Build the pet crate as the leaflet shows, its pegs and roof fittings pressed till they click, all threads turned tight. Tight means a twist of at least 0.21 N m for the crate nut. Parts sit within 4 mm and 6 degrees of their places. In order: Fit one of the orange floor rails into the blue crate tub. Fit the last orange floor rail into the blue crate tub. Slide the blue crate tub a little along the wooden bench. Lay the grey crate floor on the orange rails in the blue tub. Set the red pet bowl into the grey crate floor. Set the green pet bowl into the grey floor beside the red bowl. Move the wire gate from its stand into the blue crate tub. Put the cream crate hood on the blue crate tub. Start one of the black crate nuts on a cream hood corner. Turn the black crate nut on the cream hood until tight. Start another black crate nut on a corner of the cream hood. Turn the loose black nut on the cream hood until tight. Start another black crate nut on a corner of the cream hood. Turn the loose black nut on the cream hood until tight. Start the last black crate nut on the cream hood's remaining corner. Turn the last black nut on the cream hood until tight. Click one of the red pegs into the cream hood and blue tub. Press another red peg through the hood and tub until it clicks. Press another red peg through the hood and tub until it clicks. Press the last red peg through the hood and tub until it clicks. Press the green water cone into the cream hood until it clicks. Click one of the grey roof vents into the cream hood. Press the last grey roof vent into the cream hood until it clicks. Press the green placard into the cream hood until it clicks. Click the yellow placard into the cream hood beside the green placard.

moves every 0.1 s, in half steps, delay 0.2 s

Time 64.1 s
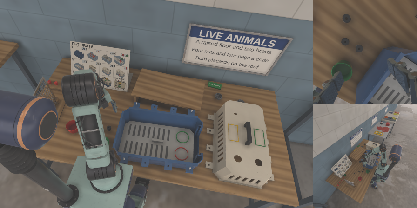C554 R438750412510600498570494571096e450618353

R398526509494468499500
R400528507494468499500
R400528509494470501500
R401528506496480501500
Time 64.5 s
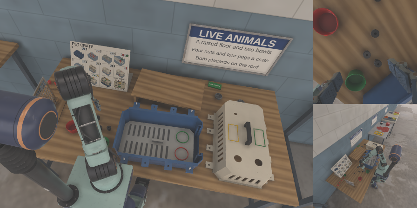C554 R416755414512599496551497586099e440624364

R401528506498488500500
R403528506
R410526507
R428520505
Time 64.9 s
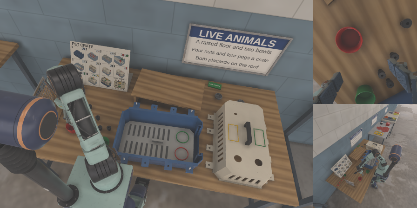C554 R394761415513599494542500591099e429632372

R450514503
R476508502
hold
hold
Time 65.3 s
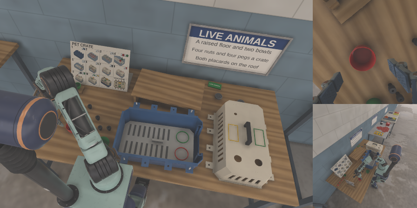C554 R383765416513599494542500591099e422637375

hold
R502518498500500502500
R503540495
R505560493
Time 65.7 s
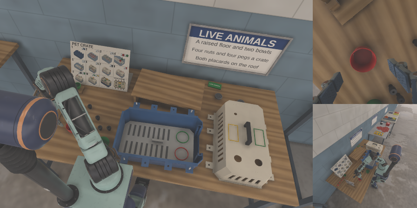C554 R383766416512599495542500591099e422638376

R504568491498500502500
R505564493
R505552495
R505538495
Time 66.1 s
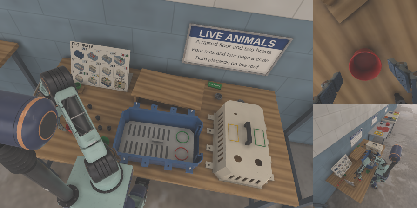C554 R384780415511599494542501591099e419644381

R504526497
R502514500
hold
hold
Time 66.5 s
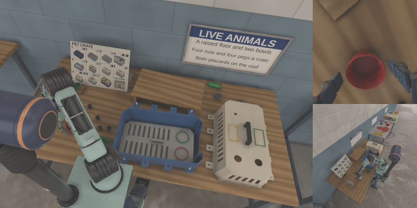C554 R385786414511599494542501591099e417647383

R500500500500498500473
hold
hold
hold
hold
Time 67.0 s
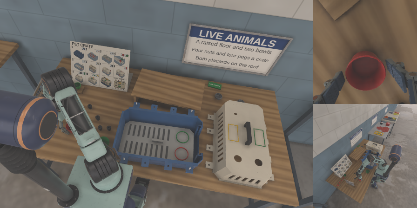C554 R385786414511599494541501591079e417647383

hold
hold
R500500500500500500496
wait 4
R500476500500502500500
R504452501502506500500
R518432501502518502500
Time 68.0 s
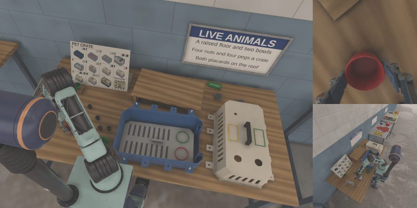C554 R385786414511599494541501591075e418646382

R535424502502530502500
R547426503502534502500
R558430503502536502500
R566436504502536502500
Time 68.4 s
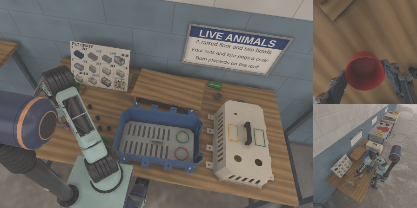C554 R390770414509599495556499583075e426635374

R570440505502536502500
R574446504502536500500
R578450504502536500500
R580456503500536502500
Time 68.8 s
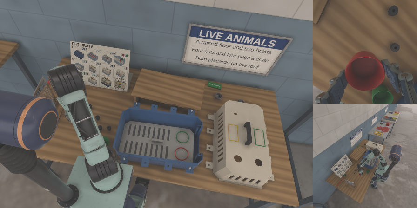C554 R404756415506600495577499564075e438625365

R582458503500536500500
R582462503500536500500
R584466503502534500500
R586470500500534502500
